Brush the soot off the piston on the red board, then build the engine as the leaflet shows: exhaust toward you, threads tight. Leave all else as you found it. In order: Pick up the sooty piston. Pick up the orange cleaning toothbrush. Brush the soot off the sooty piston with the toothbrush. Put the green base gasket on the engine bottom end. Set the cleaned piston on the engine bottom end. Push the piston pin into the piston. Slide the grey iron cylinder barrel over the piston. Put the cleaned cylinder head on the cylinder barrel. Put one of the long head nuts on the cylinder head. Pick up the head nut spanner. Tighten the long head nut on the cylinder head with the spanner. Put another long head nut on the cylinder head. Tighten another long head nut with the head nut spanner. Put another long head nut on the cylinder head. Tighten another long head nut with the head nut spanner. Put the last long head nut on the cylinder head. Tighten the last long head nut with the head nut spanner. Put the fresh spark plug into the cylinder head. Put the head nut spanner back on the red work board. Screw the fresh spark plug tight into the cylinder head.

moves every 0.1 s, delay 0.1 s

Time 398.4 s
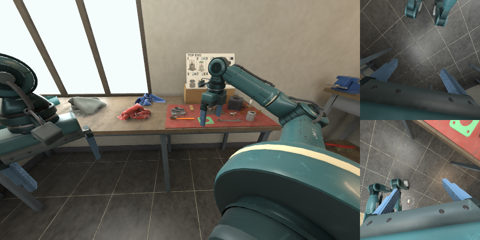C530 R533568365500600499571501570110e590545328 L432564297500600500429500430110e394521234 E456530

hold
R500498500 L500498500
R500494500e500494500 L500494500e500494500
R500488500e500488500 L500488500e500488500
R500483500e500483500 L500483500e500482500
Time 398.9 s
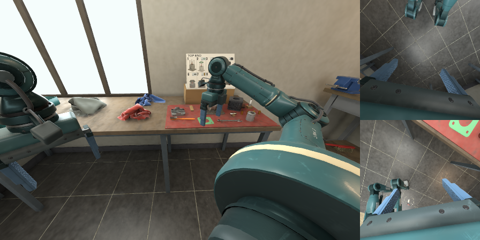C530 R533568365500600499571501570110e590546328 L432564297500600500429500430110e394521234 E456530

R500479500e500479500 L500479500e500479500
R500474500e500475500 L500474500e501476500
R500474500e499475501 L500474500e501477500
R500478500e500479500 L500478500e500480500
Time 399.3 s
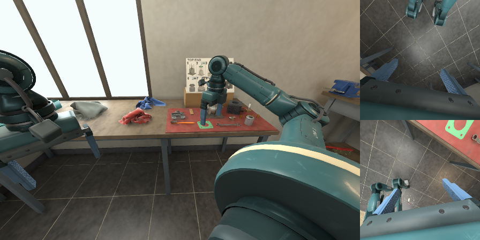C530 R533567365500600499571501570110e590545328 L432562297500600500429500430110e395521234 E456530

R500480500e500480500 L500480500e500480500
R500480500e500480500 L500480500e500480500
R500480500e500480500 L500480500e500480500
R500481500e500481500 L500481500e500480500
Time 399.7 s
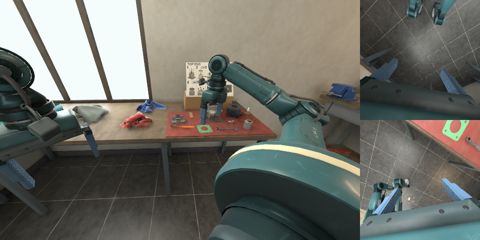C530 R533566365500600499571501570110e589545328 L432562297500600500429500430110e395521234 E456530

R500482500e500481500 L500482500e499481500
R500479500e500479500 L500479500e500479500
R500479500e500479500 L500479500e500479500
R500480500e500480500 L500480500e500479500
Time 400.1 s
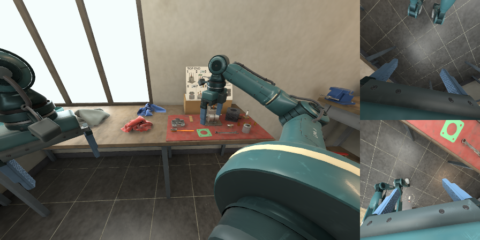C530 R533567365500600499571501570110e590545328 L432562297500600500429500430110e395521234 E456530

R500479500e500479500 L500479500e500479500
R500478500e500478500 L500478500e500479500
R500479500e500479500 L500479500e500479500
R500480500e500479500 L500480500e500479500
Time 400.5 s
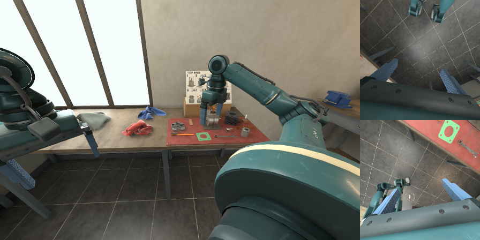C530 R533567365500600499571501570110e589545328 L432562297500600500429500430110e395521234 E456530

R500480500e500479500 L500480500e500479500
R500482500e500481500 L500482500e499481500
R500486500e501485500 L500487500e499484500
R500493500 L500493500e499490500
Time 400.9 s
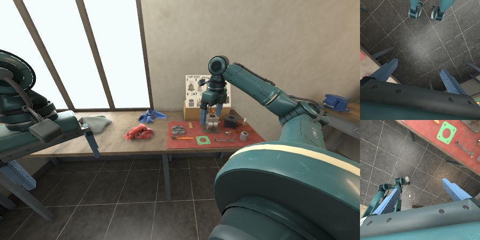C530 R533567365500600499571501570110e590545328 L432563297500600500429500430110e395521234 E456530

hold
hold
R500499500
hold
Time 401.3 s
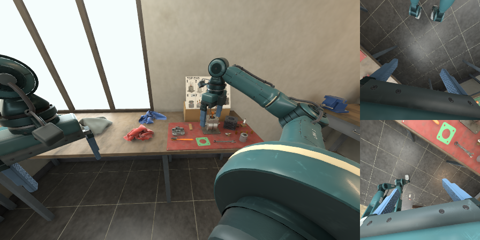C530 R533569365500600499571501570110e590546328 L432564297500600499429500430110e394521234 E456530

hold
hold
R498501501
R496503503501500501500
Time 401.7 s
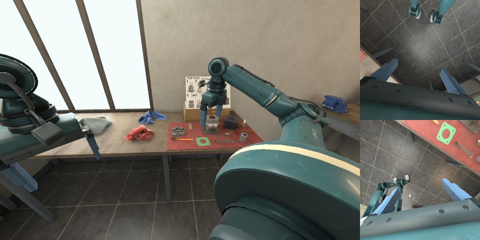C530 R533569365500600499571501570110e590545328 L432564297500600500429500430110e394521234 E456530

R495506504503500502500
R493508506504500502500
R490510508504500502500
R487511510505499503500
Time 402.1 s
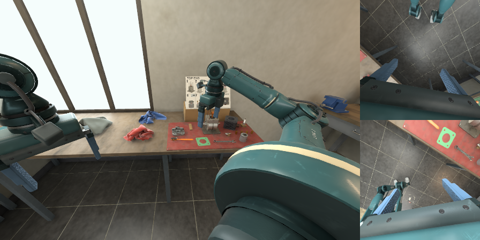C530 R530571367498600503571499570110e590546328 L432564297500600500429500430110e394521234 E456530

R484514511507499505500
R483516512508499505500
R481517513509498506500
R478518513509497506500
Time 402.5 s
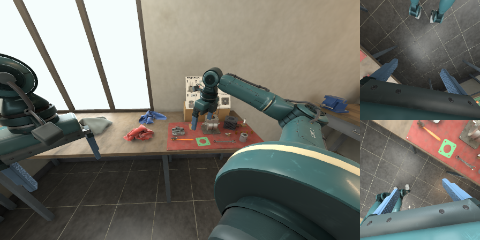C530 R524578372492599513570497571110e590546328 L432564297500600500429500430110e394521234 E456530

R476518513510496507500
R474518514511496508500
R473517513512495510500e500510499 Le500501500
R471515513514493510500e500510499
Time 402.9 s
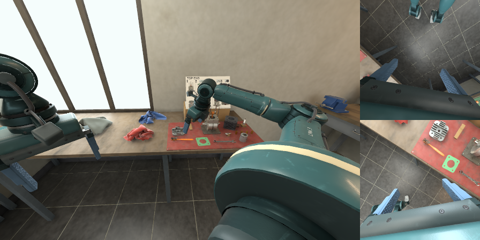C530 R513586377480594526567493574110e590546328 L432564297500600500429500430110e394521234 E456530

R468512512515492511500e500510499
R466509511516490512500e501506499
R464504509517489513500e501505499
R464499506518487513500e499505500
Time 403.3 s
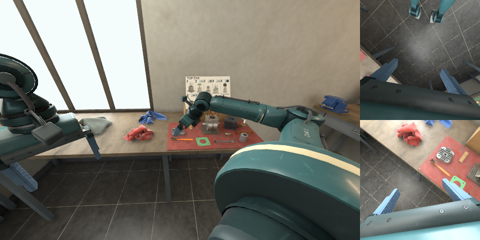C530 R500590382461582542559487580110e589548328 L432564297500600500429500430110e394521234 E456530

R461492503520485514500e501507499
R459484499523482515500e499506500
R458474495525479515500e498504501
R459465489528477515500e499501501
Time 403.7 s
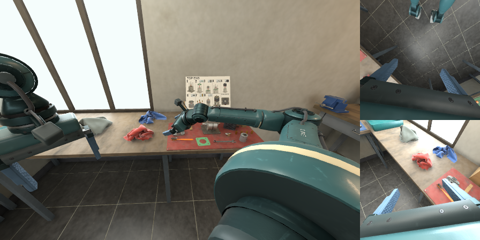C530 R484586383436558551544472586110e589550328 L432564297500600500429500430110e394521234 E456530

R460458481531474514500e499501501
R464456470533471513500e498500501
R468458460534469511500e499496502
R474465448535466508500
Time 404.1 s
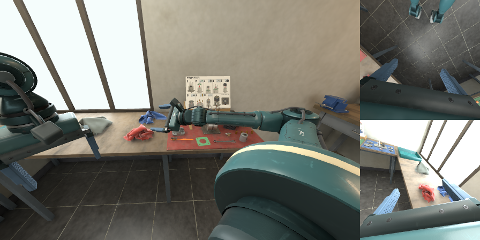C530 R468568373410521539520441578110e589549329 L432563297500600500429500430110e394520234 E456530

R481469439540464506500
R488479433546464504500
R496485433552464503500e498500502
R503494438555466503500e498497503
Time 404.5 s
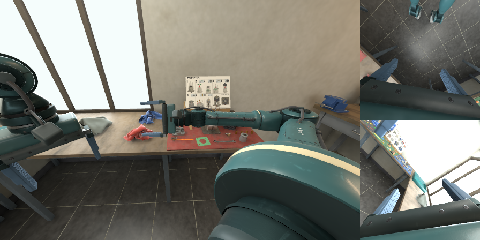C530 R461558347400503495495406533110e588549329 L432564297500600499429500430110e394521234 E456530

R510504445555467504500e498498503
R515515451554468504500e498500503
R520523460552468503500e498499503
R525528469549468501500e497499503
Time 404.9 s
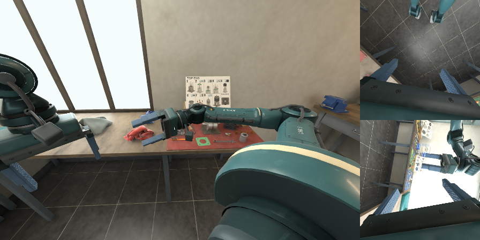C530 R466561325412519456504411454110e587548330 L432564297500600500429500430110e394521234 E456530

R528532479546468500500e497499503
R529535490543469498500e497499504
R531534499541470497500e497499504
R532532507537472495500e498499503
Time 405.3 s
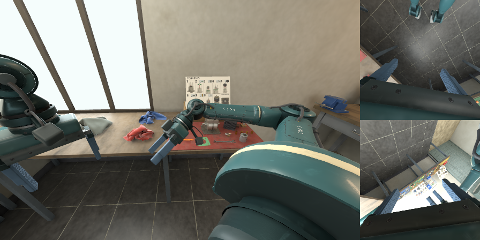C530 R478575317436553444535456417110e586548331 L432564297500600500429500430110e394521234 E456530

R532528513534473493500e498498503
R531524519531475492500e497498503
R530520522528477491500e498497502 Le501500500
R529516524525480490500e498498502
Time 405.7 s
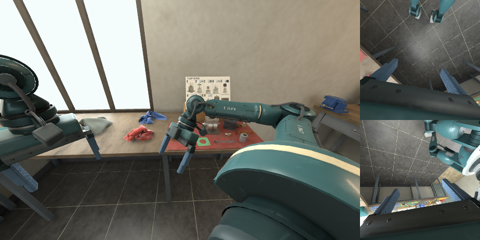C530 R491587323462582458565491424110e586547331 L432564297500600500429500430110e394521234 E456530

R527510526523482490500e498498502
R525507525520484490500e498499502
R522503524517486490500e498499503
R519501521515489490500e498499503
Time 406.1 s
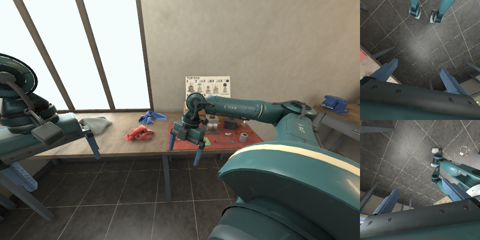C530 R502591334483596480582503443110e586545332 L432564297500600500429500430110e394521234 E456530

R517499519513491491500e499498502
R514499516510492493500e499499502
R511498513507494494500e500499501
R509498510506496495500e499499500
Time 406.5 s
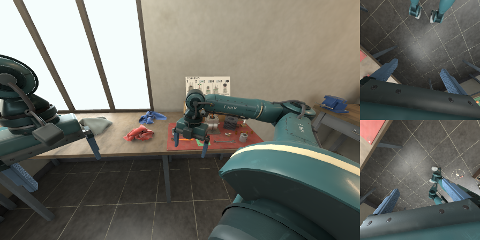C530 R509591342496600495589502455110e585545332 L432564297500600500429500430110e394521234 E456530

R506499506504497497500
R503500503
hold
hold
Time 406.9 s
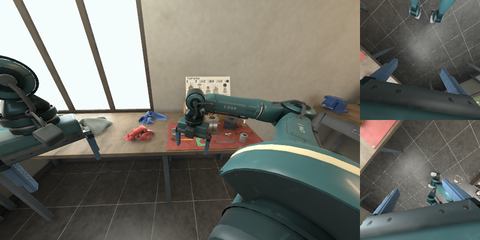C530 R511591344499600500591500458110e585545332 L432565297500600500429500430110e394521234 E456530

hold
L494503493500498500465
L488506484500495500500
L480509473500491500500
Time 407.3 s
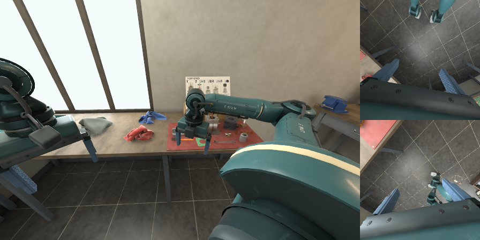C530 R511591344499600499591500458110e585545332 L430565295500600500430500429100e393521233 E456530

L474512465500488500500
L468515457500485500500
L465516452500484500500
R500499500501500499500 L463517450499483500500
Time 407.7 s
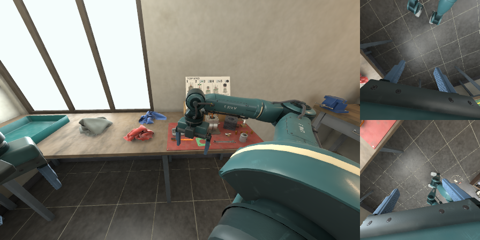C530 R511591344499600499591500458110e585545332 L419571279500600500445500417075e384525217 E456530

L463517450499483500500e487512440
R500500500500500500500 L463517450500483500500e492512435
L463517450500483500500e498513436
L463517450499483500500
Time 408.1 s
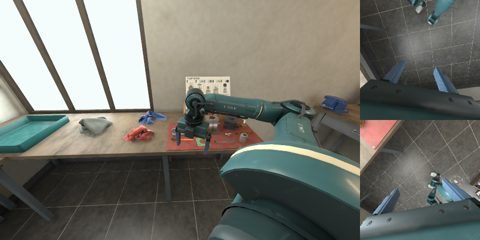C530 R511591344500600500591500458110e585545332 L404578258500600501467501406075e379530191 E456530

L463517450499483500500
L463517450500483500500
L464516451500484500500
L468515456500485500500
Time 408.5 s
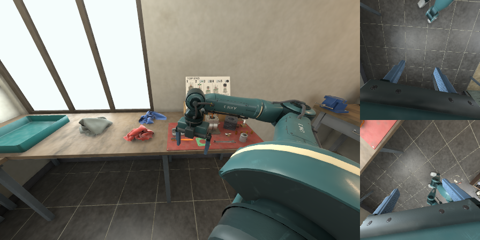C530 R511591344500600500591500458110e585545332 L388585237500600500491500400075e382538165 E456530

L472513462500487500500
L479510471499490500500
L485506481499494500500
L493503491500497500500
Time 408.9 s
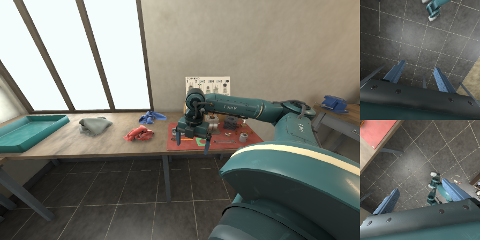C530 R511590344500600500591500458110e585545332 L378590222500600500508500400075e390542149 E456530

hold
L500500500
hold
E502501
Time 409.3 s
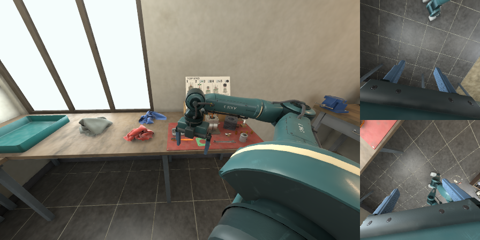C530 R511591344500600500591500458110e585545332 L377591220500600500510500400075e391543147 E456530

E518506
E547517
E583529
E611539
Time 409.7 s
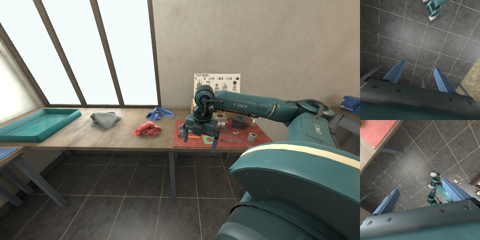C532 R523590342500600500586500449110e595544323 L377590233500600500500500400075e383542159 E462532

E625544
E620543
E599535
E563523
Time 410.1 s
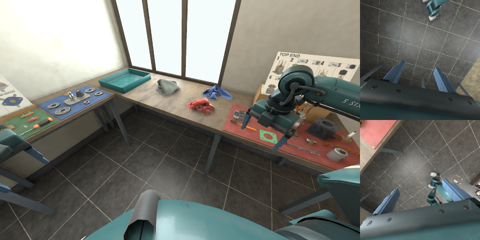C543 R576586318500600500551500414110e629540266 L395586293500600500451500413075e364538225 E491543

hold
hold
hold
hold
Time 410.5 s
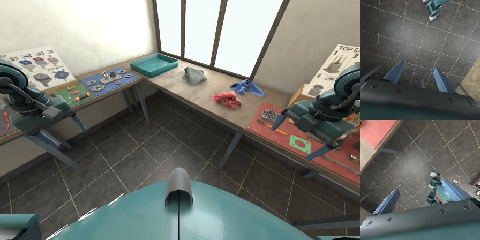C546 R589585306500600500537500407110e634539246 L406585310500600500438500421075e366537247 E500546

hold
hold
hold
B504498497
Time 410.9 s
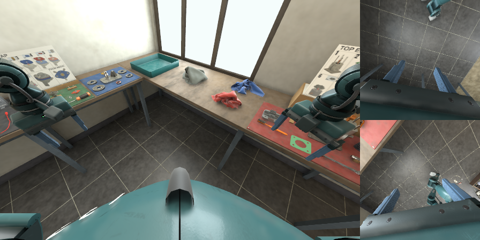C546 R589585306500600500536500407110e634539246 L406585310500600500438500422075e366537248 E500546

B510495490
B519492482
L501500502 B527488474
B535484467
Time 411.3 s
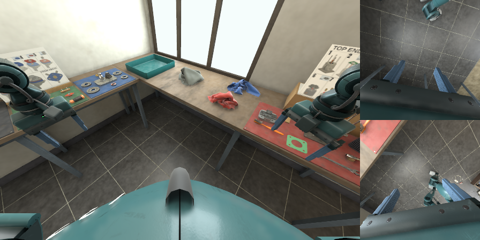C546 R589585306500600500536500407110e633539246 L406585310501600500438501422075e365537245 E500546

B541480461
L501500501500500501500 B546478455
B552475449
B556472445
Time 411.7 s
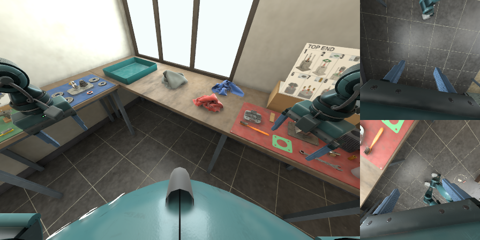C546 R589585306500600500536500407110e632539246 L406585310500600500438500422075e364537242 E500546

B560470442
B562469439
B564469438
B564468438
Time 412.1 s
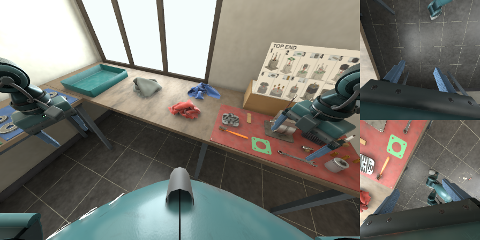C546 R589585306500600500536500407110e632539245 L406585310500600500438500422075e364537241 E500546

B564468437
B562469439
B560470442
B557472445
